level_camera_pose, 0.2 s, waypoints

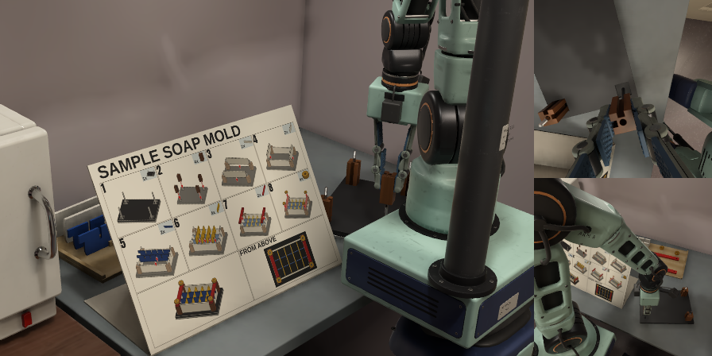R 246 660 1389, 0 100 0, 93 0 -38, 23. Base. Camera 796, 1 43 90, 100 -3 0
R561665597500600500593500462023 B500500500

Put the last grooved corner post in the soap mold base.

R561666597500600500593500462013
